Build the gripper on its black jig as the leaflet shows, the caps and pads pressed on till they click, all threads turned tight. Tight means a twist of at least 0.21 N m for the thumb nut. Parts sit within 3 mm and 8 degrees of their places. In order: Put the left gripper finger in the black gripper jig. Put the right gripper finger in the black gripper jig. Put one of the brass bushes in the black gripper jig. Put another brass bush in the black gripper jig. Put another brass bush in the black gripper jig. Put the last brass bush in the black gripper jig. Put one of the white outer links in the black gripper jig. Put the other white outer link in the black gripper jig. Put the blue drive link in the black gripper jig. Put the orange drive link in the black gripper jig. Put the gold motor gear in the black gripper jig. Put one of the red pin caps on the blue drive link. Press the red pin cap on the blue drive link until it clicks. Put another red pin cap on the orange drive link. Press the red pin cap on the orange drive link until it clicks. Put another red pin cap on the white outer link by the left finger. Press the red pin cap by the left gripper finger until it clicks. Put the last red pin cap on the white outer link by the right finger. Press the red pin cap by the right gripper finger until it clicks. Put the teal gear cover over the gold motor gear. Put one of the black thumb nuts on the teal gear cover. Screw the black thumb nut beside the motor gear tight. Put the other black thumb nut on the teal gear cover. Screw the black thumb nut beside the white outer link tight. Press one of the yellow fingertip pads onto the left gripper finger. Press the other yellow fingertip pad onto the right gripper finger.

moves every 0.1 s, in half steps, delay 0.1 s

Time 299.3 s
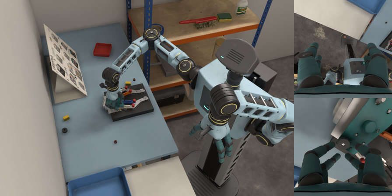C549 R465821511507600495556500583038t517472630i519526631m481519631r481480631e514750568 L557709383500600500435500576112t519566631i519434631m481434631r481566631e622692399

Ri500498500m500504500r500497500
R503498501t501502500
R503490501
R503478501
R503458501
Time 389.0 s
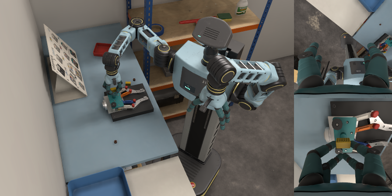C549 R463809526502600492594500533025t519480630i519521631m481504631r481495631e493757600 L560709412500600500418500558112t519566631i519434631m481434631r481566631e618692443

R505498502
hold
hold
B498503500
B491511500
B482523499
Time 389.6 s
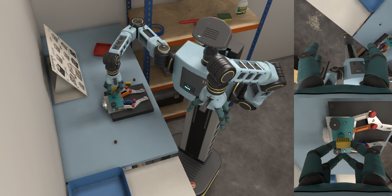C549 R464809526503600492594499533025t519480630i519521631m481504631r481495631e496756600 L560709413500600500418500558112t519566631i519434631m481434631r481566631e621692444

B473534498
B467542498
B464546498
B464546498
R495504498500500500500 B467542498
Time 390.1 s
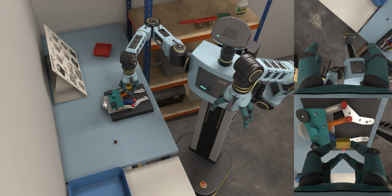C549 R491808528503600492595500532025t519480630i519521631m481504631r481495631e524757602 L587709414500600500419500558112t519566631i519434631m481434631r481566631e648692445

R493504499 B473535499
B481525499
B490513500
R494502501
hold
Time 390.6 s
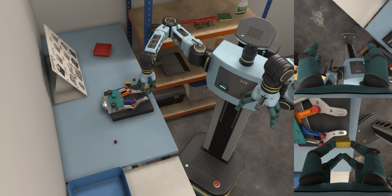C549 R509808529502600492595500532025t519480630i519521631m481504631r481495631e538756603 L605709415499600500419499558112t519566631i519434631m481434631r481566631e662692445

hold
hold
hold
R510516501
R506540499
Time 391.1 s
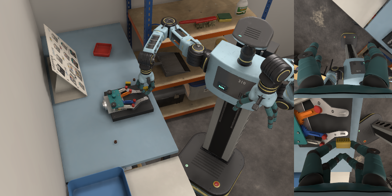C549 R507809529503600492595500532025t519480630i519521631m481504631r481495631e538756603 L602709415500600500419500558112t519566631i519434631m481434631r481566631e662692445

R502558499
R503560498
R504542500
R505522502
R505506502
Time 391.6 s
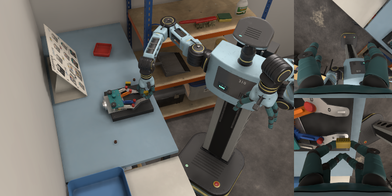C549 R507819529503600492595499532025t519480630i519521631m481504631r481495631e537755603 L602709415500600500419500558112t519566631i519434631m481434631r481566631e661692445

Rt500519492
hold
hold
hold
hold
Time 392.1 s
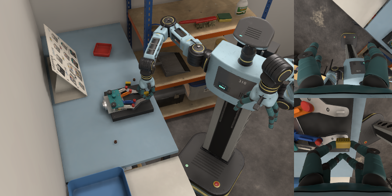C549 R507819529503600492595500532025t519480630i519521631m481504631r481495631e537755603 L602709415500600500419500558112t519566631i519434631m481434631r481566631e661692445

hold
hold
hold
R500500500
hold
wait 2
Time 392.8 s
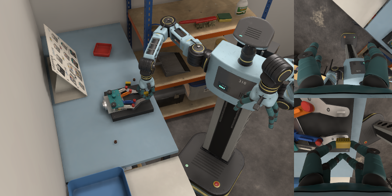C549 R507819529503600492595500532025t519480630i519521631m481504631r481495631e537755603 L602709415500600500419500558112t519566631i519434631m481434631r481566631e661692445

hold
R503498501498500501500
hold
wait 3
R502500499
R501502497501502502500
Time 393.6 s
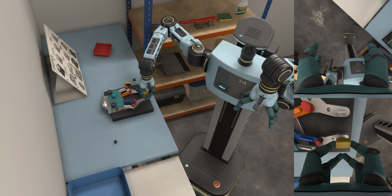C549 R507819529503600491595500532025t519480630i519521631m481504631r481495631e537755603 L602709415500600500419500558112t519566631i519434631m481434631r481566631e661692445

R500504496
R500504496501504502500
R500504496
R499504498
R500506500500502500500
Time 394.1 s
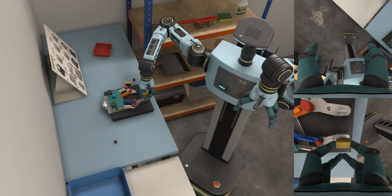C549 R507820528502600492595501530025t519480630i519521631m481504631r481495631e536755602 L602709415500600500419500558112t519566631i519434631m481434631r481566631e661692445

R503510501
R503512501
R503514501
R503514501e498504497
R503514501e499508498
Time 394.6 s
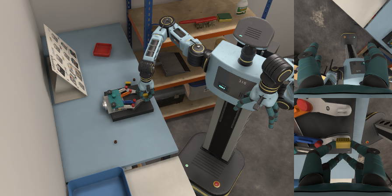C549 R506823528502600492596501530025t519480630i519521631m481504631r481495631e536755602 L602709415500600500419500558112t519566631i519434631m481434631r481566631e661692445

R502512499
R502512499
R502512499
R503514501
R503514501t500519493i500465481
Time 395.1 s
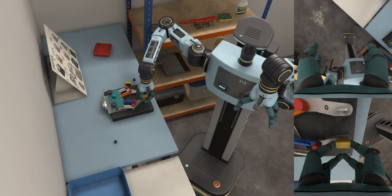C549 R506826528502600492596501530025t519480630i519521630m481504631r481495631e535756602 L602709415500600500419500558112t519566631i519434631m481434631r481566631e661692445

R503514501
R503514501
hold
R500498500t500521492i500467483
hold
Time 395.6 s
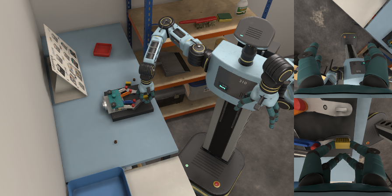C549 R507826528501600492595501530025t519479630i519520630m481504631r481495631e535755601 L603709415500600500419500558112t519566631i519434631m481434631r481566631e661692445

hold
R500500500
hold
hold
R502498499
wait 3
R502500499500500500500t500516494i500474488m500474483r500526484
R500500500t500505499i500491497m500490496r500509496
Rt500499500i500501500m500502500r500498500
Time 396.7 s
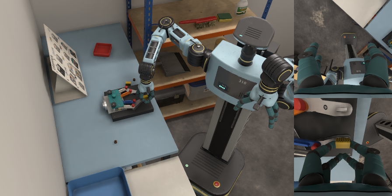C549 R506826528502600492596500530026t519479630i519521630m481504631r481494631e535755601 L602709415500600500419500558112t519566631i519434631m481434631r481566631e661692445

Rt500497500i500503500m500504500r500496500
Rt500495500i500504500m500506499r500494499
R503500501t500490501i500508501m500519500r500481500
Rt500494501i500509501m500519500
Rt500500501i500503501
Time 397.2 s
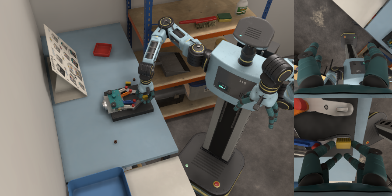C549 R506826528502600492596500530041t519471631i519528631m481517632r481482631e535755601 L602709415500600500419500558112t519566631i519434631m481434631r481566631e661692445

Rt500504500i500497500
Rm500502500r500498500
hold
R504500503
hold
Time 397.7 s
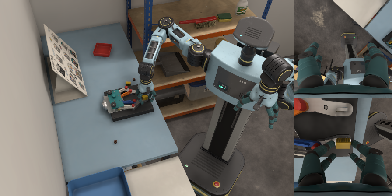C549 R506826528502600492596500530037t519473631i519527631m481527631r481473631e535755601 L602709415500600500419500558112t519566631i519434631m481434631r481566631e661692445

hold
R504498500
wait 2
R502492499
R503484501501500497500
R501470502
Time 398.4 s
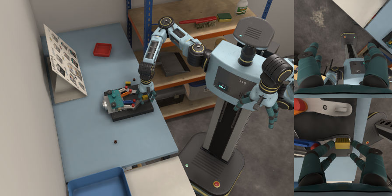C549 R507826528502600492596500530037t519474631i519527631m481527631r481473631e535755602 L602709415500600500419500558112t519566631i519434631m481434631r481566631e661692445

R498456505500506500500i500499500m500498500r500502500
R483448523500530500500t500504500i500494499m500493499r500507499
R468446545500558500500t499500500i500499500m500499500r500501500e536504519
R454456565500582500500t500505499i500492498m500492498r500508498e544506521
R444468577500596500500t500500501i500500501m500499500r500501500e543506520
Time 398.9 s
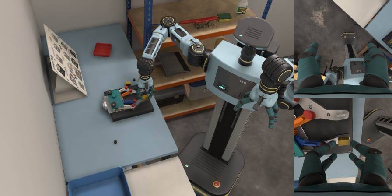C549 R503817532501600492599500511033t518475631i519524631m481523631r481477631e540756604 L602709415500600500419500558112t519566631i519434631m481434631r481566631e661693445

R442482580500602500500t500503500i500495499m500495499r500505499e539504517
R438490582500606500500t500499500i500501500m500501500r500499500e533504514
R440496581503606501500t500501500i500501501m500502501r500498501e524502510
R440502581503606501500i500501500m500501500r500499500e518498508
R440508581503606501500t500504499i500495499m500494499r500505499e509498504
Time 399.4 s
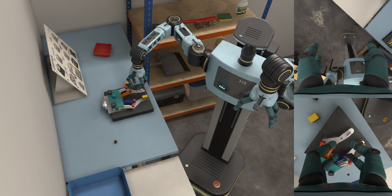C549 R490814548496600493583499444029t519477631i519522631m481521631r481479631e546756607 L602709415500600500419500558112t519566631i519434631m481434631r481566631e661693445

R440514581501606502500t500500501i500500501m500500501r500499500e505500502
R440520581501604502500t500503499i500495499m500495499r500505499e500504500
R441528579501602502500t500500501i500501501m500503501r500498501e491506496
R446540571501592502500
R454548562501578502500
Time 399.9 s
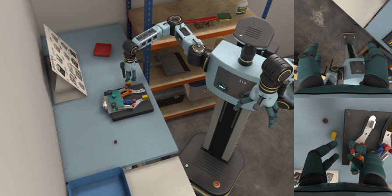C549 R478818564493600497524499403023t519480631i519519631m481519631r481481630e546757607 L602709415500600500419500559112t519566631i519434631m481434631r481566631e662692445

R470548544503556501500
R483540528503534501500i500501500m500501500
R493526513501518502500
hold
hold
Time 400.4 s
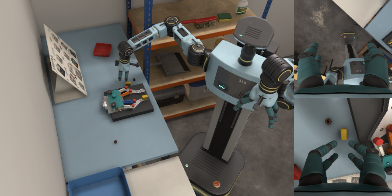C549 R472827572492600501492500400026t519479632i519521631m481521631r481479631e543757606 L602709415500600500419500558112t519566631i519434631m481434631r481566631e662692445

hold
hold
R503488501
R503476501
R503466501
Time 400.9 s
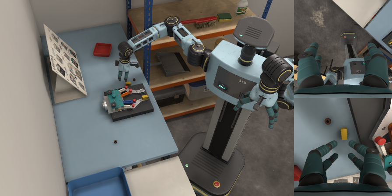C549 R472826572492600501492500400026t519479632i519521631m481521631r481479631e544757606 L602709415500600500419500558112t519566631i519434631m481434631r481566631e662692445

R503464501
R503474501
Re500504500
hold
hold
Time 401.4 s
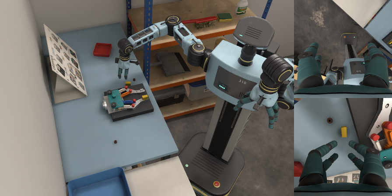C549 R472821572492600501492500400026t519479632i519521631m481521631r481479631e544757606 L602709415500600500419500558112t519566631i519434631m481434631r481566631e661692445

hold
hold
B499496500
B497486501
R501500502 B494474503
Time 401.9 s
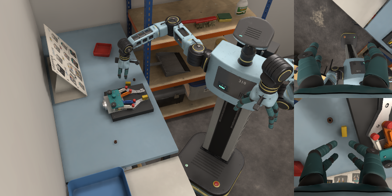C549 R471820572492600501492500400026t519479632i519521631m481521631r481479631e543757608 L602710415500600501419500558112t519566631i519434631m481434631r481566631e660693447

B493468504
B494472503
B496484501
hold
hold
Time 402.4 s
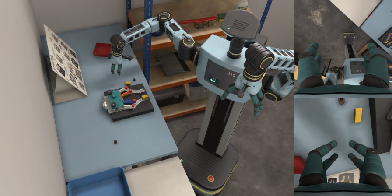C549 R462822582492600500493499400026t519479632i519521631m481521631r481479631e535757616 L593709426501600500418501558112t519566631i519434631m481434631r481566631e653693455

hold
hold
hold
hold
hold
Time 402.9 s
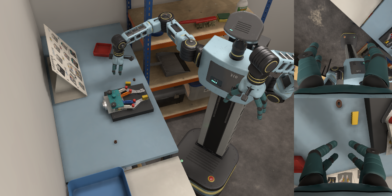C549 R462822581492600500493500400026t519479632i519521631m481521631r481479631e535757616 L594709425500600500418500558112t519566631i519434631m481434631r481566631e653693455

hold
hold
hold
hold
R501500502500494500500
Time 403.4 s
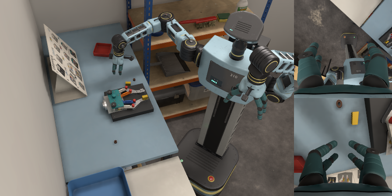C549 R463821580492600501493500400026t519479632i519521631m481521631r481479631e535757616 L595709424500600500418500558112t519566631i519434631m481434631r481566631e653693455

R504498500501484502500t500499500r500499500
R508498498499468503500
R511498499500450504500i500501500m500501500r500499500
R512498498498430505500r500499500e517504506
R512500498498416505500t500499500i500502500m500502500r500499500e517506506
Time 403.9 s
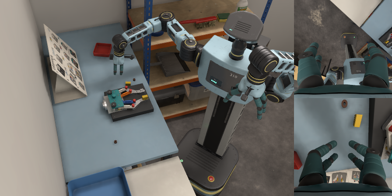C549 R464821580490600498517500401027t519478632i519522631m481522631r481478631e536756616 L595709424500600500418500558112t519566631i519434631m481434631r481566631e653693455

R512500498497406506500i500501500m500501500r500499500e520508507
R512500498497400506500i500501500m500501500r500499500e520506507
R515500498495398507500r500499500e516510505
R514500497494396506500t500499500i500501500m500501500r500498500e511508503
R514500497494396506500i500501500r500499500e508508502
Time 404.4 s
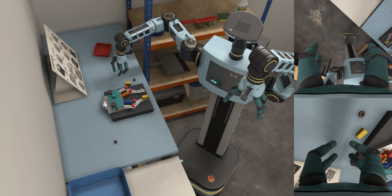C549 R466821579491599489575499434030t519477632i519523631m481523631r481477631e540758618 L594709425500600500418500558112t519566631i519434631m481434631r481566631e653692455

R514502497493396504500t500498500i500502500m500502500r500499500e503508501
R512502498493398504500r500499500e495506498
R512500498492398502500e485508494
R512500498492398502500r500499500e483506494
R511500496492396502500t500499500i500501500m500501500r500498500e476508490
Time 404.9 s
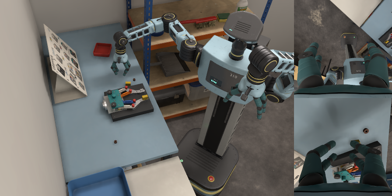C549 R468822578501598480600499499033t519475632i519525631m481525631r481475631e539760617 L594709425500600500418500558112t519566631i519434631m481434631r481566631e653693455

R513500495493396499500e471504489
R513500495493396499500t500498500i500502500m500502500e464502485
R513502495494396497500e464496485
R511502496494396497500r500499500e463498484
R510502494495396496500e460496481
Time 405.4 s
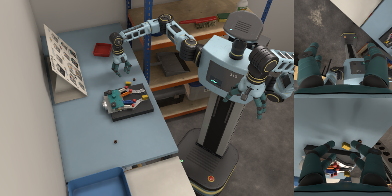C549 R471823577517597481576500565037t519473632i519527631m481527631r481474631e533760615 L594709425500600500418500558112t519566631i519434631m481434631r481566631e653692455

R512500493495398496500t500499500i500501500m500501500r500498500e459496479
R512500493497398495500r500499500e464494481
R513500495497398495500i500502500m500501500r500499500e467492482
R513502495499396494500r500499500e466494480
R514502492500396491500t500499500m500501500
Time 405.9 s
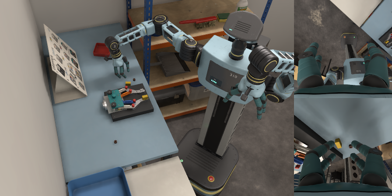C549 R473823576529596496514500599040t519472632i519528631m481528631r481472631e526759611 L594709425500600500418500558112t519566631i519434631m481434631r481566631e653693455

R514502492501396493500
R514502492501398493500
R514500492503398494500e482492487
R515500494503398494500e485494490
R517502493504398495500e492498493
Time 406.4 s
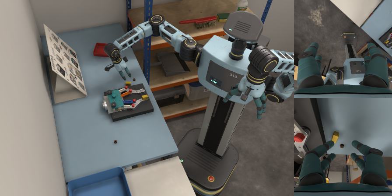C549 R475824575529594519446500584041t519472632i519529631m481528631r481472631e521757608 L594709424500600500418500558112t519566631i519434631m481434631r481566631e653693455

R517502493506398494500e496494497
R517504493506398494500e501492502
R517504493507400496500e507490505
R515504494505410497500e511492508
R514504497503424498500
